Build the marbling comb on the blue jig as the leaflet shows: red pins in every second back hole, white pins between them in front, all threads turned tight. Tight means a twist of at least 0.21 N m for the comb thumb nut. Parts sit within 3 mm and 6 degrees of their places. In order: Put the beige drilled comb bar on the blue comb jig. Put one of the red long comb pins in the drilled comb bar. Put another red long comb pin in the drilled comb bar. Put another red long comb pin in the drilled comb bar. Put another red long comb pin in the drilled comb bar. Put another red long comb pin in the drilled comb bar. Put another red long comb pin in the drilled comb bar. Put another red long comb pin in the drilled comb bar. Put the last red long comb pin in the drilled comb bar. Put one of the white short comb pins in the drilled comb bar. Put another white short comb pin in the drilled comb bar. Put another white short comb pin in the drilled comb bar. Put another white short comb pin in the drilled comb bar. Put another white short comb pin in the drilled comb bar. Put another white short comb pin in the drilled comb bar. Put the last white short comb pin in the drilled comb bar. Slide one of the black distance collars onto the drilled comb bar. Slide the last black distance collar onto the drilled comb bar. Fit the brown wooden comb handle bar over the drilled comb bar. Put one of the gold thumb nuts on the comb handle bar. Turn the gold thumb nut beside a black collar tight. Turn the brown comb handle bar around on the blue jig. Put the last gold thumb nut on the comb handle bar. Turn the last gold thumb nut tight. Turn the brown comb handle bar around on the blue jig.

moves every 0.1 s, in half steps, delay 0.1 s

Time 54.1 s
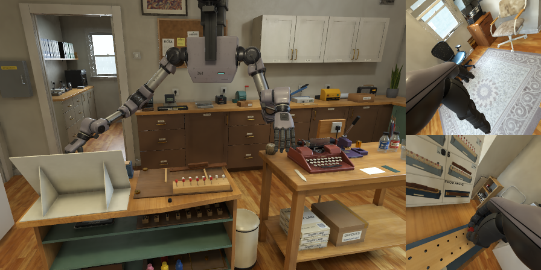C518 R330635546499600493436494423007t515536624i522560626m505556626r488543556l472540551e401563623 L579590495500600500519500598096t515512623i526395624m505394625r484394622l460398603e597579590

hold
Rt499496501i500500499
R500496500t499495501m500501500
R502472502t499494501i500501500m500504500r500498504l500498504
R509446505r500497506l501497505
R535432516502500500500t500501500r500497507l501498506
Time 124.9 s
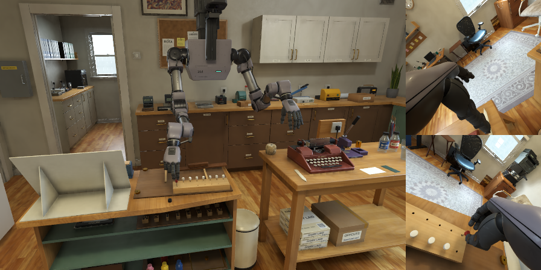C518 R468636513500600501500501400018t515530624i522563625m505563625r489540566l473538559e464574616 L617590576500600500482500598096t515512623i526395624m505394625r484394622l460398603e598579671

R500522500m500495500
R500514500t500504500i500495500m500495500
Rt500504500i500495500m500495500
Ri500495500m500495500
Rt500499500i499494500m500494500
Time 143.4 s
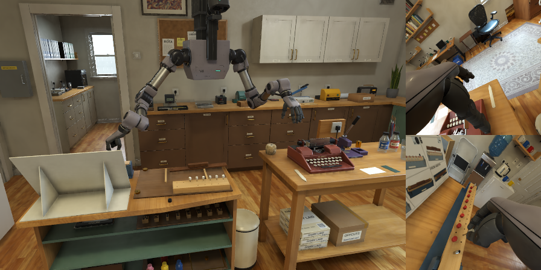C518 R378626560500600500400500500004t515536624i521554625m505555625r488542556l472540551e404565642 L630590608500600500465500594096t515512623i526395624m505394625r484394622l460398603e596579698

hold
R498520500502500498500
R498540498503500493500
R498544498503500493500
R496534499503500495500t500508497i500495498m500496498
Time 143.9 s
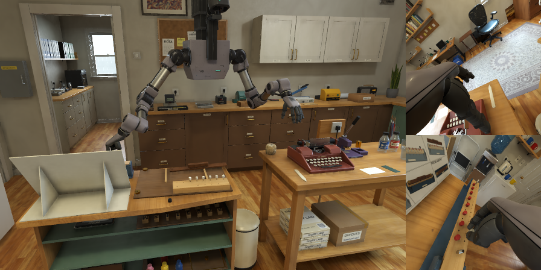C518 R378632560503600501400503500004t515536624i521554625m505555625r488542556l472540551e406566641 L630590608500600500465500594096t515512623i526395624m505394625r484394622l460398603e596579698

R498520498t500503499i500498499m500498499
Rt500499500i500501500m500501500
R500502500
Ri500501500m500501500
Rt500499500i500501500m500501500
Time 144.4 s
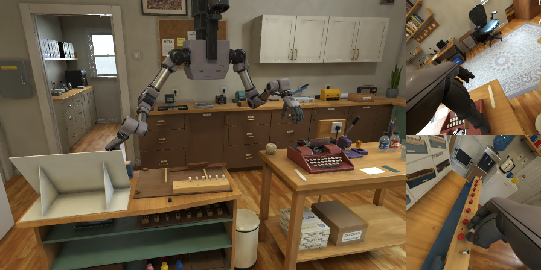C518 R378635559504600502400504500007t515534624i521555625m505556625r488542556l472540551e409567639 L630590608500600500465500594096t515512623i526395624m505394625r484394622l460398603e596579698

Rt500497500i500504500m500503500
Rt500496500i500505500m500504500
Rt501500500i500503501m500501500
R502480500t500498500i500505501m500503500
R504450499i501508500m500503500r500498505l500499504
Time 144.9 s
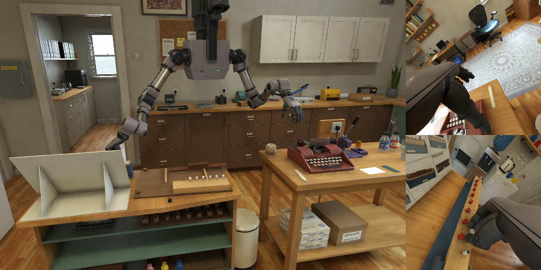C518 R378635560504600502400504500013t515532624i521559625m505560625r488542556l472540551e409567639 L630590608500600500465500594096t515512623i526395624m505394625r484394622l460398603e596579699

R519432493500494500500t500499500i500505500r500497506l500499505
R544432484500486500500i500502500r500498507l500499505
R573454475500480500500i500499500m500501500r500500505l500499504
R592484470500474500500r500500504l500499504
R606502466500470500500
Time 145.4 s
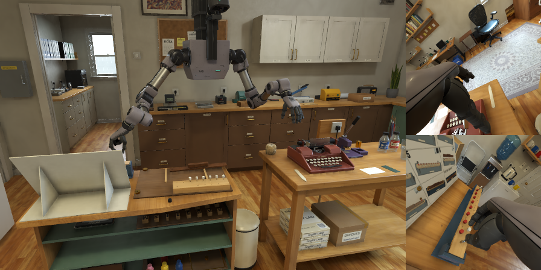C518 R389621556503600502401504489018t515531624i522564625m505563625r489540564l473538557e405565641 L630590608500600500465500594096t515512623i526395624m505394625r484394622l460398603e596579698

R606508466500470500500
R605508464498470500500
R605510464498470500500
R606510466498470500500
R605510464498470500500
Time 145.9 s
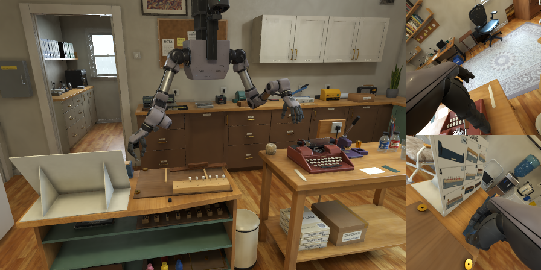C518 R417623546502600502408503461018t515531624i522564625m505563625r489540566l473538559e427576637 L630590608500600500465500594096t515512623i526395624m505394625r484394622l460398603e596579698

R604510466498470500500
R604510466498470500500
R604510466498472500500
R606508466498470500500
R604508466498470500500
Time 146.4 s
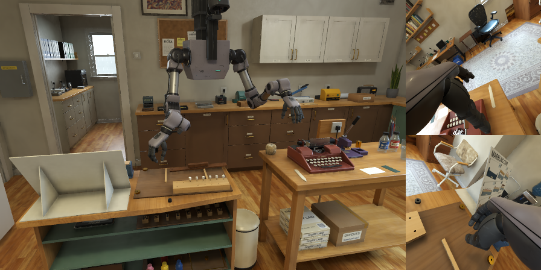C518 R446625537501600502422502438018t515531624i522564625m505563625r489540566l473538559e451580633 L630590608500600500465500594096t515512623i526395624m505394625r484394622l460398603e596579698

R606510466498470500500
R603510464498470498500
R602510467498470498500
R596518469498472500500
R583530474498476500500
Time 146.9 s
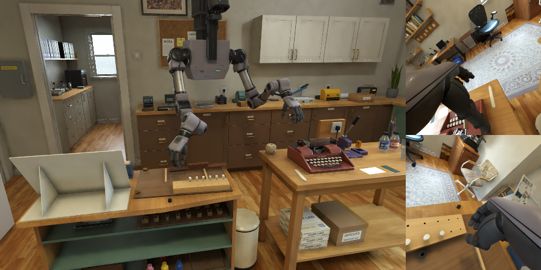C518 R473628528500600501442501418018t515531624i522564625m505563625r489540566l473538559e469577628 L630590608500600500465500594096t515512623i526395624m505394625r484394622l460398603e596579698

R552540483498486500500
R525546492500492498500
R506536497500498498500
R500518500
R500504500
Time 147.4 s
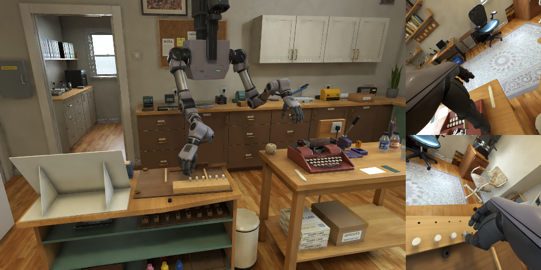C518 R483637525500600501450500413018t515531624i522564625m505563625r489540566l473538559e476574624 L630590608500600500465500594096t515512623i526395624m505394625r484394622l460398603e596579698

R498502500
R498502500
hold
hold
R500514500
R500526500i500499500m500499500
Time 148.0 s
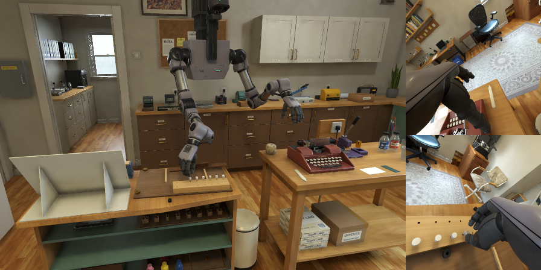C518 R483638524500600500450500413018t515531624i522564625m505563625r489540566l473538559e476574624 L630590608500600500465500594096t515512623i526395624m505394625r484394622l460398603e596579699

R498528500t500504500i500496500m500495500
R498522498
R500512498i500495500m500495500
R500504500t500503500i500495500m500495500
Rt500503500i500495500m500495500
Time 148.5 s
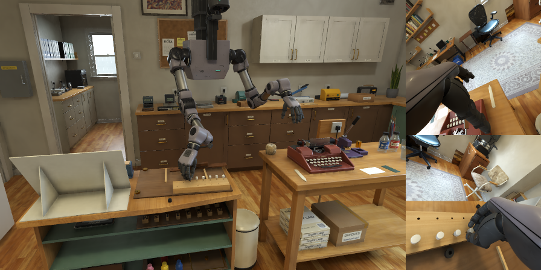C518 R483643524500600500450500413010t515534624i522560625m505558625r489540566l473538559e476572622 L630590608500600500465500594096t515512623i526395624m505394625r484394622l460398603e596579699

Rt500504500i500495500m500495500
Rt500499500i500500499m500497500
Rt500505499i500497499m500498499
Rt501510497i500495498m500497498r500501498l500500498
Rr500500497
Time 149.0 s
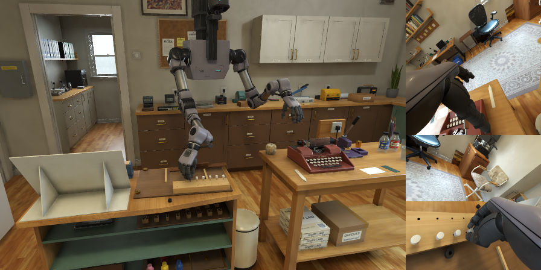C518 R483643524500600500450500413006t515534625i521557625m505554626r489540566l473538559e476573622 L630590608500600500466500594096t515512623i526395624m505394625r484394622l460398603e596579698

R500486500t501510497i499494498m500496498r500500497l500500497
R500460500r500500497
R494436501500502500500r500500497l500500498
R481424505500506500500r500500497l500500498
R454436514500512500500t501511497i499493498r500500497l500500498
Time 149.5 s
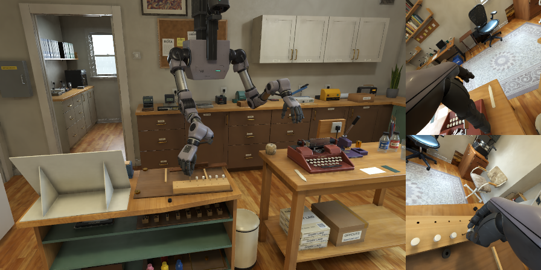C518 R483636525500600500450500414004t515536624i521557625m505553625r489540561l473538556e476574624 L630590608500600500466500594096t515512623i526395624m505394625r484394622l460398603e596579699

R424458521500520502500t501512496i499492498m500496498r500501497l500501498
R403478529502524502500t501513495i499491497m500495497l500501498
R397486530502526500500t501513496r500501498l500501498
R397488530500528500500r500501499l500501498
R396488530500528500500m500495498r500501499
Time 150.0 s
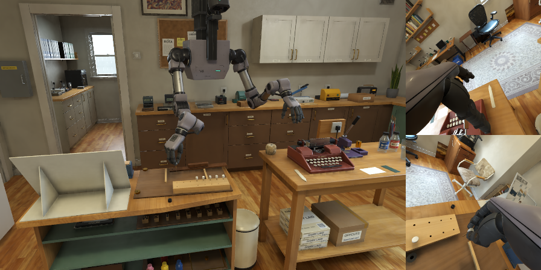C518 R463625531500600500435500424003t515537624i521556626m505553625r488541557l473539553e464579630 L630590608500600500466500594096t515512623i526395624m505394625r484394622l460398603e596578699

R397488530500526500500
R397488530500528502500
R400488531502528502500
R400488531502528500500
R397488530500526500500
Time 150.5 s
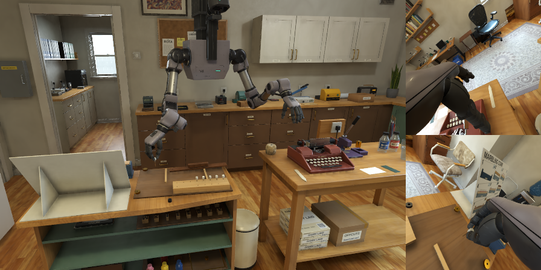C518 R435622539500600500418500443003t515537624i521556626m505553625r488542556l472540551e444580634 L630590608500600500466500594096t515512623i526395624m505394625r484394622l460398603e596578699

R396486530500526502500
R396486530500528502500
R397488530502528500500
R397488530502528500500
R396486532500528500500
